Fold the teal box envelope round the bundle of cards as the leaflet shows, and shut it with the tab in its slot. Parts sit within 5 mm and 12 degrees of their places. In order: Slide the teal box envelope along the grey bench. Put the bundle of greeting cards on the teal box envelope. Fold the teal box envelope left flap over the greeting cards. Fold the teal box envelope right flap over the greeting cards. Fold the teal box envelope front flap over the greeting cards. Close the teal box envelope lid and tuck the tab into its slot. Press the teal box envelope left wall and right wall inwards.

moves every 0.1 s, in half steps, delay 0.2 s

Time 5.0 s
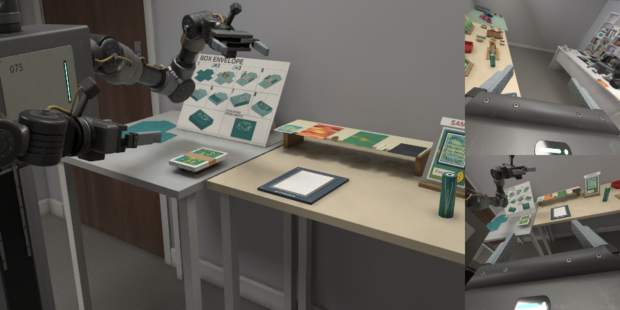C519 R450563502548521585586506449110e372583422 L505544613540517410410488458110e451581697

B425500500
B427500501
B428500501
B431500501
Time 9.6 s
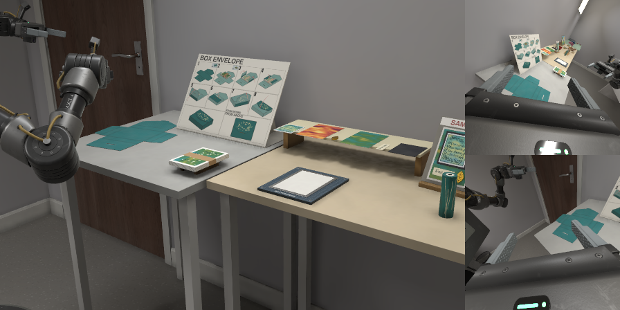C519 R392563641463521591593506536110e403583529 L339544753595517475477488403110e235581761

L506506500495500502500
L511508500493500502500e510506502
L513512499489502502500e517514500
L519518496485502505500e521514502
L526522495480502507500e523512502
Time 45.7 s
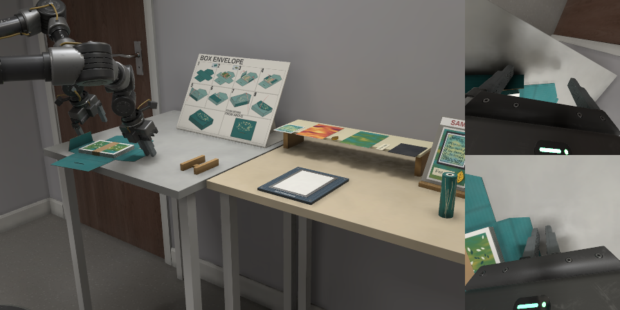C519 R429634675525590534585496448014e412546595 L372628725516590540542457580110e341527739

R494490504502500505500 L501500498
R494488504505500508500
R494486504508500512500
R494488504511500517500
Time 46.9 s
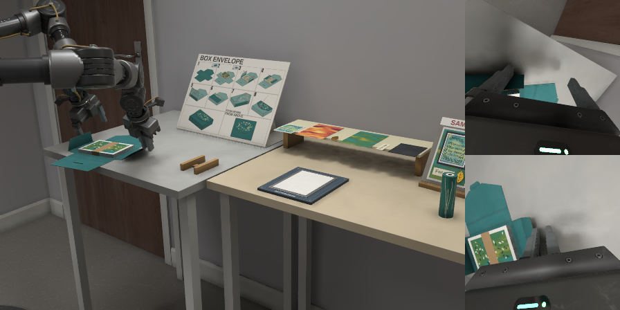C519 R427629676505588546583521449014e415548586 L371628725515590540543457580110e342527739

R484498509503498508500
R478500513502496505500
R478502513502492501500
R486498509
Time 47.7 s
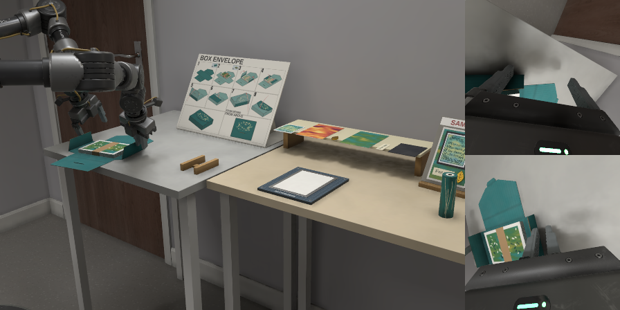C519 R422628679497586551583531453015e415549585 L372628725516590540543457580110e342527739

R478486513500492506500
R470484516500492511500
R468490517501496513500
R469496518502498518500
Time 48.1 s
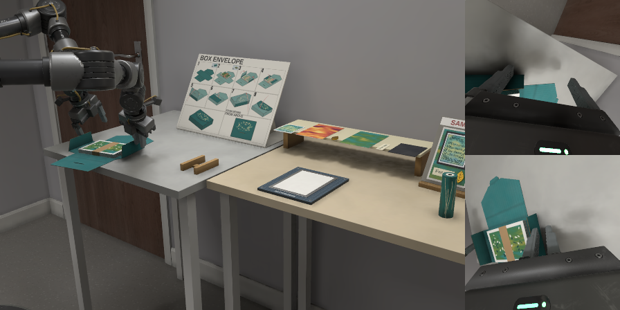C519 R420626680494586550583532455015e415549586 L372628725516590540543457580110e342527739

R470502516502496522500
R473506515503496525500
R476510512503496525500
R481512510503496520500
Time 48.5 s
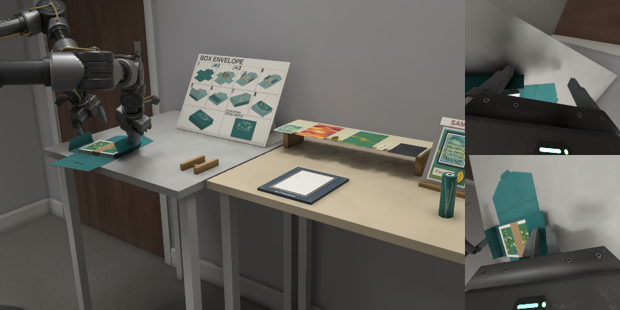C519 R414625683483584551580542458015e414550589 L372628725516590540542457580110e342527739

R486512508501496513500
R489516506502498507500
R492520505
hold
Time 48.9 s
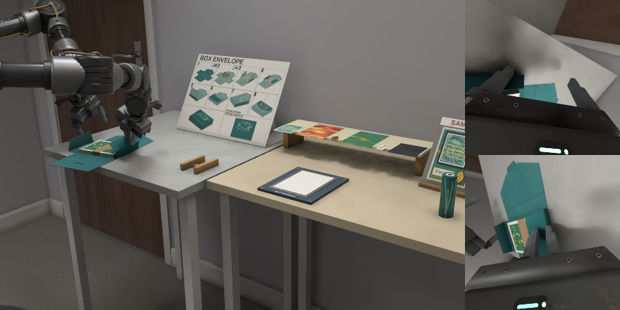C519 R410626685470580552575554461014e413553591 L372628725516590540542457580110e342527739

hold
R500522500
hold
hold
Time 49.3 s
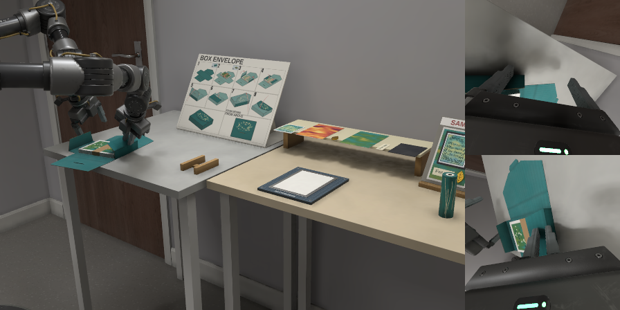C519 R409626686468579552574555462013e412554592 L371628725516590540542457580110e342527739

hold
hold
hold
R503520499 L505490504500502500500
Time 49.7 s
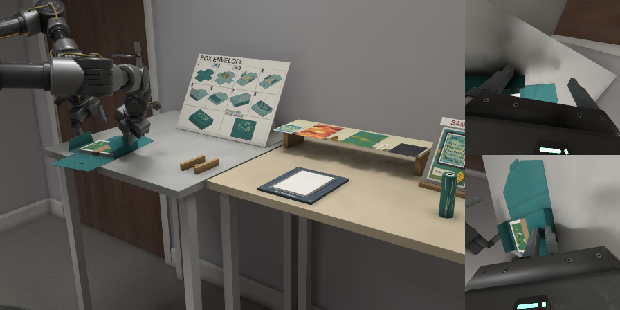C519 R409626686468579553574555462013e413554592 L371628725516590540542457580110e342527739

R503518499 L504478506
R503516499 L505468504
L504468501e497462490
R502514501 L512472496499500502500e504454478
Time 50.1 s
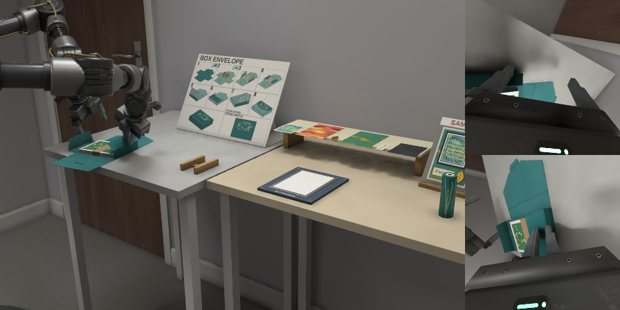C519 R409626686468579552574555462013e413554592 L372625725517590540543457579110e341526740

L520476493e507460475
L527482487
L529486486
L534492485
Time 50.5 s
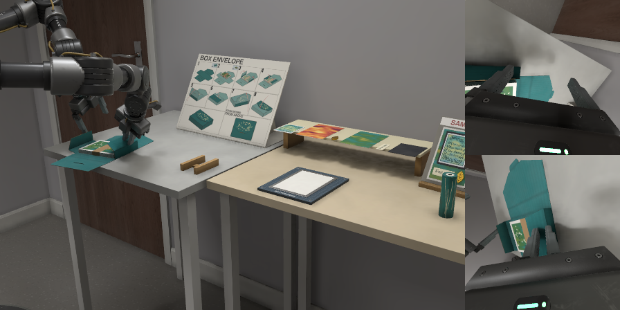C519 R409626686468579552574555462014e412554592 L374620724516590540543457579110e341518737

L534498485
L534504485500504500500
L534510485500508500500
L530516488498518499500
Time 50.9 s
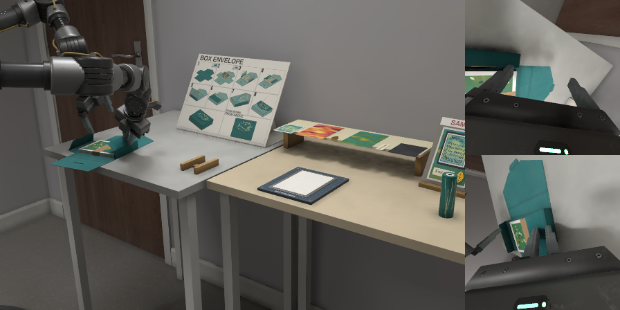C519 R409626686468579552574555462014e412553592 L380618721516590540544458579110e344517733

L523520492497524501500
L511514498497518501500e494516517
hold
hold
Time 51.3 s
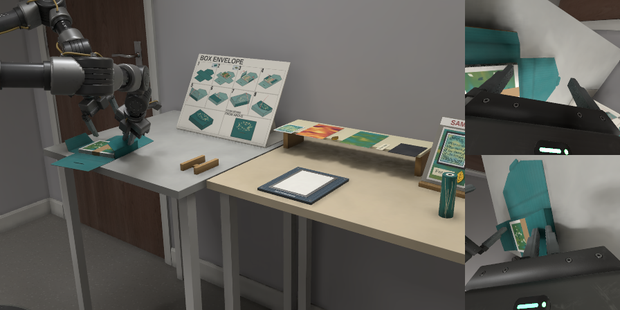C519 R409626686468579552574555462014e412553592 L385621719520591537553458574110e345519732

L502502501
hold
hold
hold
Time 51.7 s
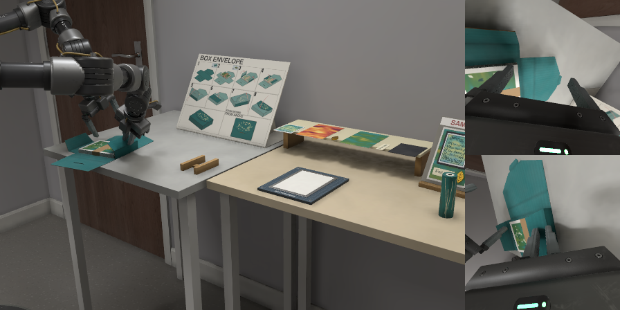C519 R409626686468579552574555462014e412553592 L385621719521591536554459573110e345520733

L503504503
hold
hold
L502502501
hold
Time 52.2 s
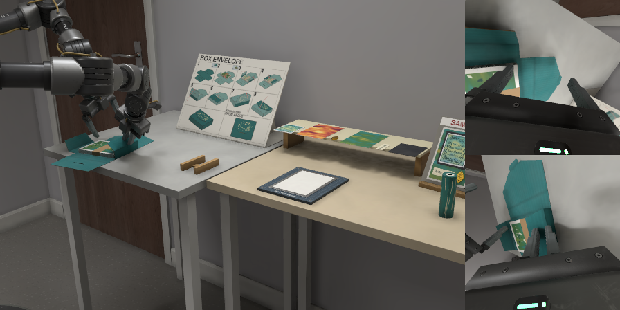C519 R409626686468579552574555462014e412553592 L385621719521591536554459573110e345521733

hold
L480482512500492500500
L456464526503484499500
L427462540503480499500
R500514500 L413480548500482500500
L423510543500488500500
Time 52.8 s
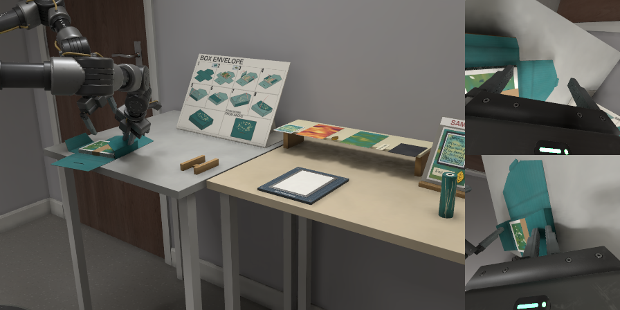C519 R409626686468579552574555462014e412553592 L382618721519591538550458576110e343518735

L447538531
L479556511
L504558500e520540493
L519546490
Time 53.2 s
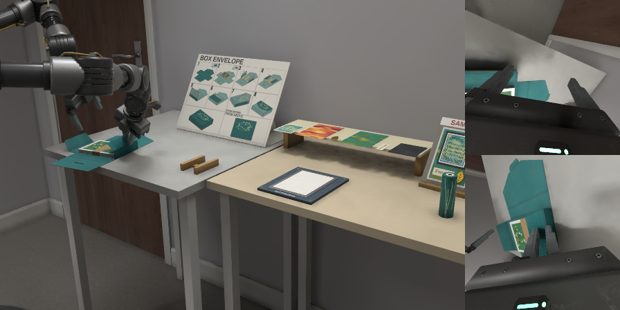C519 R409626686468579552574555462014e413554592 L367618729517590539543457579110e336518743

L524532488
L527518487
L528516489
L523508492
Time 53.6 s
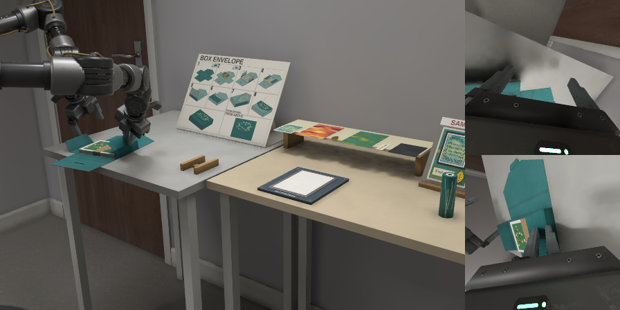C519 R409626686468579552574555462014e412553592 L368626728516590540544458579109e339524741

L514500492
L508496495
L508492497
L508488497
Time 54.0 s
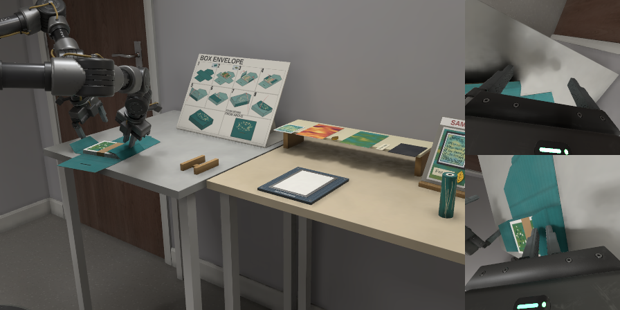C519 R409627686469580552574554461015e412554592 L372628726516591539544458579110e341526739

L508484497
L508480497
L508480497
L511482494
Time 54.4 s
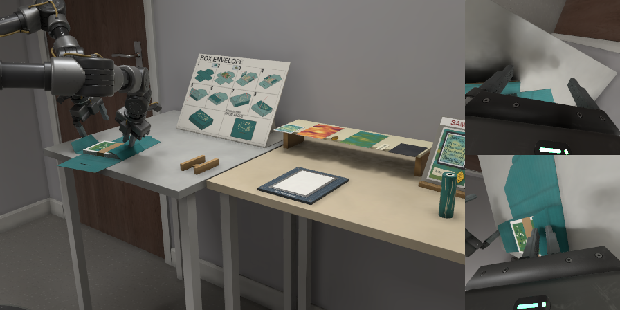C519 R409627686469580552574554461015e412554592 L373626725516591539544458579110e342524739

L514486492
L510492495
hold
hold
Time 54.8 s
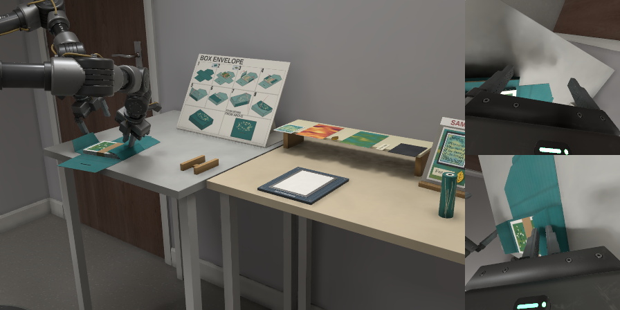C519 R409627686469580552574554461015e412554592 L375622724516590540543457579110e342522737

hold
hold
hold
L498498499
